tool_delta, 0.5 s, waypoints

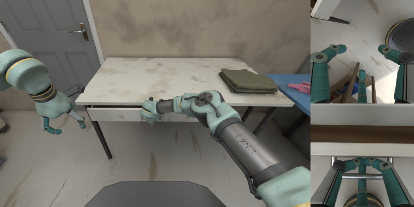R -21 610 574, 0 84 54, 87 27 -42, 1, tips 0 -5 145, 5 7 145, -10 6 147. L -316 377 332, 0 99 17, 97 4 -25, 79, tips 0 48 147, 41 -24 147, -41 -24 147. Base. Head 0 40. Camera 1296, 0 65 76, 100 0 0

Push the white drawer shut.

R505496501500500500533t500525483i472480474m535479470 L500500500500500500501t500500500i500500500m500500500 B500500500 E501500
